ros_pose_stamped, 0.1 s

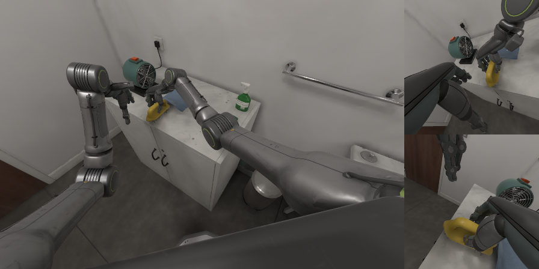R 812 109 59, -6 18 -98, 70 71 9, 29, tips 18 33 148, 25 79 149, 5 80 149, -15 80 145, -33 82 130. L 692 198 167, 0 0 -100, -100 0 0, 114, tips 18 13 147, 25 -124 148, 5 -124 149, -15 -125 145, -33 -123 122. Camera 133 -14 611, 63 -13 -77, -20 -98 0
right_pose: {position: {x: 0.8119, y: 0.1094, z: 0.0591}, orientation: {x: -0.375, y: -0.922, z: -0.073, w: 0.064}}
right_gripper: {position: 0.0287}
right_thumb: {thumb_x: 0.0181, thumb_y: 0.0329, thumb_z: 0.1483}
right_index: {index_x: 0.0248, index_y: 0.0790, index_z: 0.1493}
right_middle: {middle_x: 0.0049, middle_y: 0.0798, middle_z: 0.1490}
right_ring: {ring_x: -0.0148, ring_y: 0.0802, ring_z: 0.1447}
right_little: {little_x: -0.0330, little_y: 0.0823, little_z: 0.1300}
left_pose: {position: {x: 0.6916, y: 0.1981, z: 0.1673}, orientation: {x: 0.707, y: -0.707, z: -0.001, w: 0.001}}
left_gripper: {position: 0.1142}
left_thumb: {thumb_x: 0.0179, thumb_y: 0.0126, thumb_z: 0.1470}
left_index: {index_x: 0.0251, index_y: -0.1241, index_z: 0.1484}
left_middle: {middle_x: 0.0048, middle_y: -0.1245, middle_z: 0.1491}
left_ring: {ring_x: -0.0149, ring_y: -0.1253, ring_z: 0.1446}
left_little: {little_x: -0.0334, little_y: -0.1229, little_z: 0.1224}

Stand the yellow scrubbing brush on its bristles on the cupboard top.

right_pose: {position: {x: 0.8120, y: 0.1095, z: 0.0592}, orientation: {x: -0.375, y: -0.922, z: -0.073, w: 0.064}}
right_gripper: {position: 0.0197}
right_thumb: {thumb_x: 0.0181, thumb_y: 0.0380, thumb_z: 0.1483}
right_index: {index_x: 0.0248, index_y: 0.0740, index_z: 0.1493}
right_middle: {middle_x: 0.0049, middle_y: 0.0748, middle_z: 0.1490}
right_ring: {ring_x: -0.0148, ring_y: 0.0752, ring_z: 0.1447}
right_little: {little_x: -0.0330, little_y: 0.0772, little_z: 0.1300}
left_pose: {position: {x: 0.6917, y: 0.1981, z: 0.1672}, orientation: {x: 0.707, y: -0.707, z: -0.001, w: 0.000}}
